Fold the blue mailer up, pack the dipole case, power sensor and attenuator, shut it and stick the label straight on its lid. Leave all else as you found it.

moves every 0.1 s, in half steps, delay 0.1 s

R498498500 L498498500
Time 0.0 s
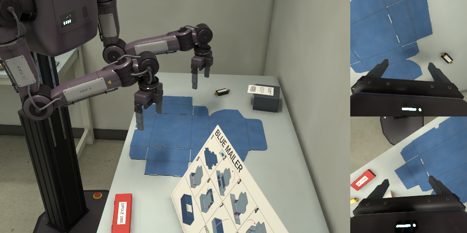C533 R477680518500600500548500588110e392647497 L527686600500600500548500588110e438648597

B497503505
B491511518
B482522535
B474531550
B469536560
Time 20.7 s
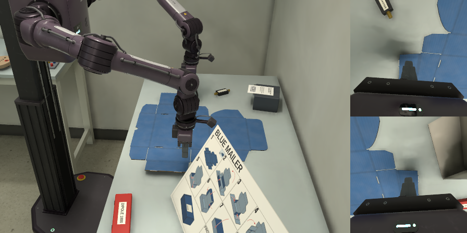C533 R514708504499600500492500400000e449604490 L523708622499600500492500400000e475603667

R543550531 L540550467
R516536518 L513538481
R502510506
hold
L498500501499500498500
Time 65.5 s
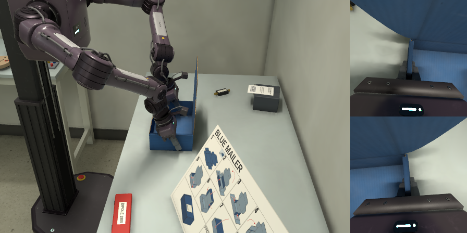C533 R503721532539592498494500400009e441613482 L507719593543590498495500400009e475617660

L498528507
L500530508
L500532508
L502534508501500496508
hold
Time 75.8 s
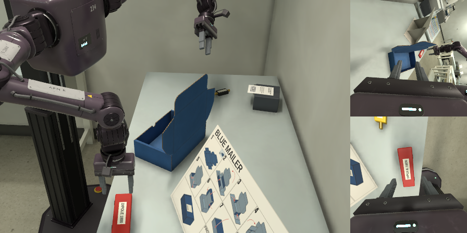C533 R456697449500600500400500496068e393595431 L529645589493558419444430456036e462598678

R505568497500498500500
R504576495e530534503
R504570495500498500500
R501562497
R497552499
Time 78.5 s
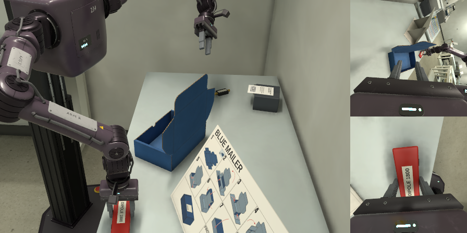C533 R458717448500600500400500495054e399602431 L529645589493558419444430456036e462599678

R493408539500508500500
R490418566499512498500e493474500 Le504498495
R489430588499516498500e513480502
R491438598502518499500e528482504
R493444602502518499500
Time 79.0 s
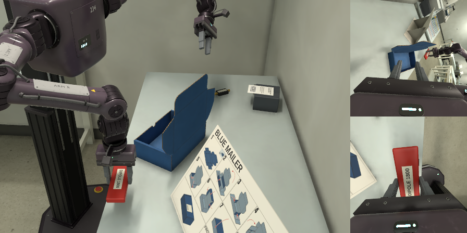C533 R456694465501600499400501506054e398596431 L529645589493558419444430456036e462599678

R502452606500518500500
R513462608500520500500e599468525
R526476610501520497500e615464541
R536486609501520497500e621464559
R544496606502518499500e620476573
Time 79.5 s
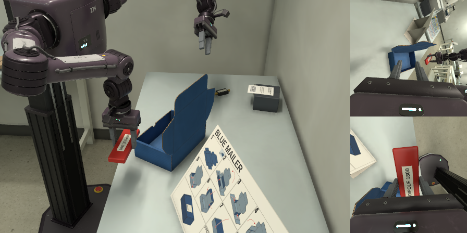C533 R460684495503600499403503524054e425588440 L529645589493558419444430456036e462599678

R551502602499518498500e610496576
R559512595501520497500e597514582
R568522588501520497500e583522581
R576530578501520497500e572528585
R581534570501520497500
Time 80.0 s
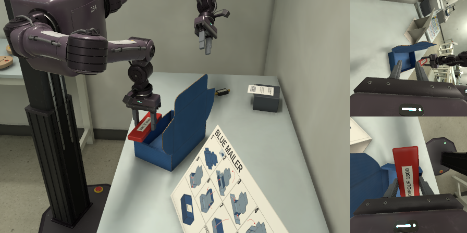C533 R477688522503600497409504542054e451591463 L529645589493558419444430456036e462599678

R583538562501518497500
R582538556500518496500
R556528536
R528512516501504497500
hold
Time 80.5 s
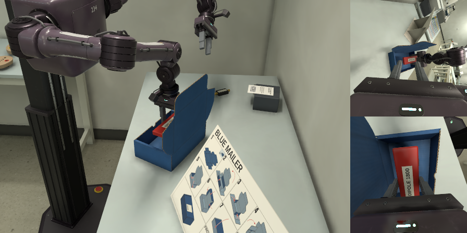C533 R497697537504600497416505554054e460598481 L529645589493558419444430456036e462599678

R500498496
R498498497
hold
R500504500
R506530494
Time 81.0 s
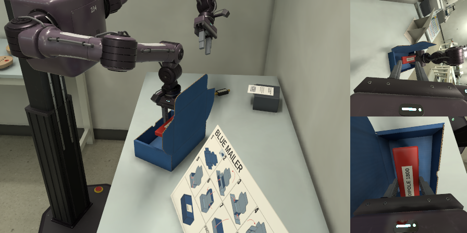C533 R498698537504600497416505554054e460599481 L529645589493558419444430456036e462599678

R510556489
R510568489e504538519
R510568489e503534521
R505562492
R500552496
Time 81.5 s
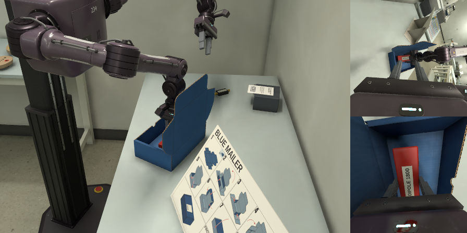C533 R501714535504600497416505554054e461608485 L529645589493558419444430456036e462599678

R496538498
R497522499500500500510
R497510499500500500509
hold
hold
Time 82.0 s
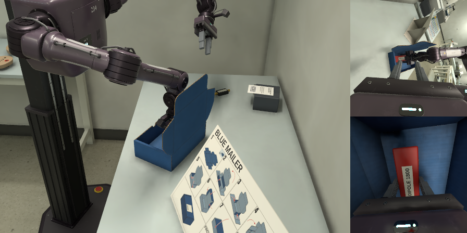C533 R501722535504600497416505554064e460613487 L529645589493558419444430456036e462599678

hold
hold
hold
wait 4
R499498498
hold
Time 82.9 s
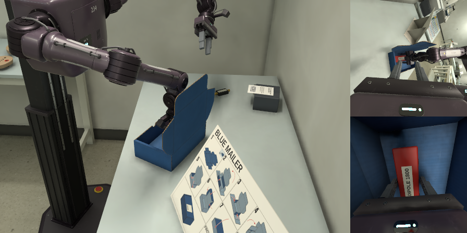C533 R501722535504600497416505554063e460612487 L529645589493558419444430456036e462599678

hold
R496498498
hold
R497492499
R497456499
R494418497
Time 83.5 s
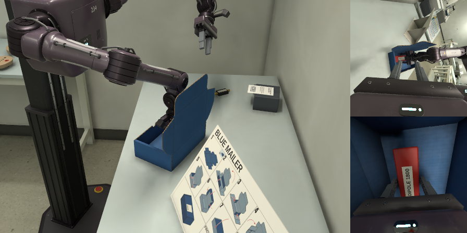C533 R501721534504600497416505554063e460610485 L529645589493558419444430456036e462599678

R480406486500498500500e495440464
R459414471500496500497e486442448
R435434453500496500500e472454428
R414452437501494502500e458464418 Le505500497
R406460432501494502500e449468418
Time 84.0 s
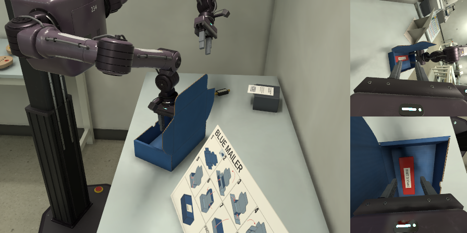C533 R490699527505600497415506552060e454596467 L529645589493558419444430456036e462599678

R405460431499494503500 Le505500497
R405460431499492503500
R407462430501492502496
R412468422500492504500
R424470410499492503500
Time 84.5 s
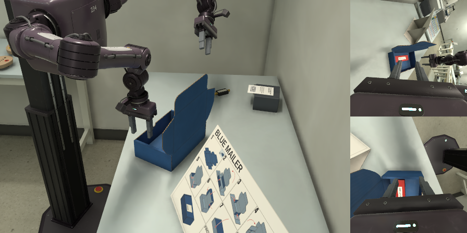C533 R465688507504600498411504546056e433588445 L529645589493558419444430456036e462599678

R436478401501494502500
R448488393501494502497
R461494386499492503500
R470498383499492503500e381510475
R475500383499494503500e392512487
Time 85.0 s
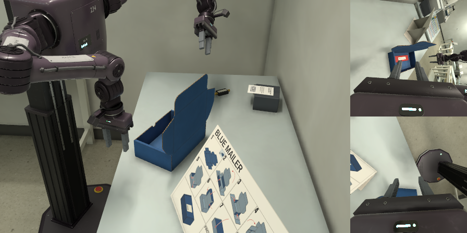C533 R451684478503600499408503539053e396589431 L529645589493558419444430456036e462599678

R476500382498494501497e402520495
R485504381500492500500e428520503
R498508383500492500500
R516512386498492501500
R532518388499492503500
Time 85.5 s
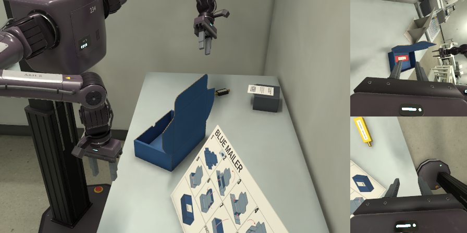C533 R448685446502600500406502533050e379594431 L528645589493558419444430456036e462599678

R546524394499492503500
R555526400498494501500
R558526401497494499500
R557526401499492498500
R557526404500492500500
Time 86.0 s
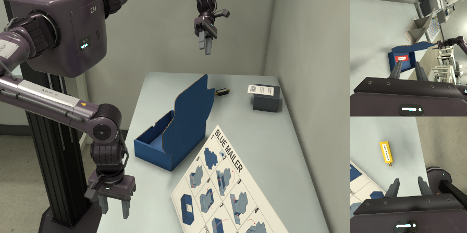C533 R462692416500600500404500527050e398593431 L529645589493558419444430455036e462599678

R554524410500494500500
R539516437497496499500
R523508468
R508502490
R500500500
